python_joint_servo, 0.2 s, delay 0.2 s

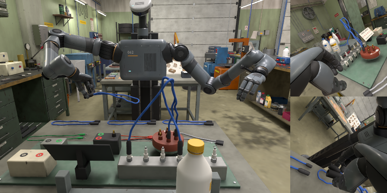R joints 87 100 -108 113 -45 94 25, 318 -272 201, -7 30 -95, -97 20 14, 22, tips 13 27 123, 25 67 125, 6 64 125, -14 43 56. L joints -6 40 47 111 94 -95 -29, 422 470 221, 17 -39 -91, -82 45 -35, 24, tips 17 -27 124, 25 -67 124, 6 -67 124, -13 -40 67. Torso joints 659. Base. Camera 1281 106 473, -96 -8 -28, -8 100 -1
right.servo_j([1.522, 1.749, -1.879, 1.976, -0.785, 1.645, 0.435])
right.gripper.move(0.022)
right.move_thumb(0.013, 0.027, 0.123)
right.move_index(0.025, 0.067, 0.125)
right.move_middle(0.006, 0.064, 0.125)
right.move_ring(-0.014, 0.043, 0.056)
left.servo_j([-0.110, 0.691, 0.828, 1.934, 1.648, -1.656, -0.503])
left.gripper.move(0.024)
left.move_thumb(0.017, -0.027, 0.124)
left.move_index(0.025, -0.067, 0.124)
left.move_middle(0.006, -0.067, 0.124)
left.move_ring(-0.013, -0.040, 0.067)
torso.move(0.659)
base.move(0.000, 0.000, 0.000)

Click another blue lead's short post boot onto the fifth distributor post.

right.servo_j([1.554, 1.708, -1.895, 2.090, -0.565, 1.321, 0.550])
right.gripper.move(0.007)
right.move_thumb(0.021, 0.064, 0.108)
right.move_index(0.023, 0.047, 0.118)
right.move_middle(0.006, 0.046, 0.117)
right.move_ring(-0.013, 0.043, 0.056)
left.servo_j([-0.112, 0.688, 0.828, 1.934, 1.647, -1.655, -0.505])
torso.move(0.660)
base.move(0.000, 0.000, -0.001)
